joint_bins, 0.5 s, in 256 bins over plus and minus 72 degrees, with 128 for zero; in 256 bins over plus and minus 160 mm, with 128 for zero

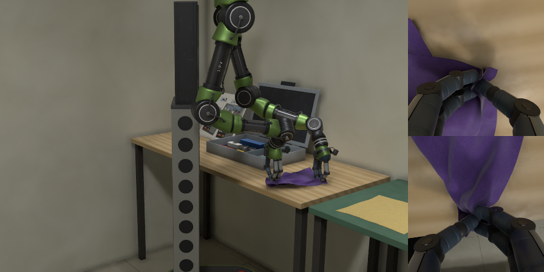R joints -10 -24 106 37 -96 68, 253 -121 47, 0 1 -100, 52 -85 -1, 0, tips 0 -5 144, 12 6 146, -12 3 145. L joints -28 10 67 34 -50 122, 482 -46 17, 0 0 -100, 34 -94 0, 0, tips 0 7 144, 12 -5 146, -12 -4 146. Torso joints 774. Base. Camera -64 -2204 712, 1 97 -23, 100 -1 0

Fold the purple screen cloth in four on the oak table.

123 129 143 131 122 147 0 128 128 128 128 128 128 128 128 128 133 126 155 123 103 137 0 128 128 128 128 128 128 128 128 128 128 128 128 128
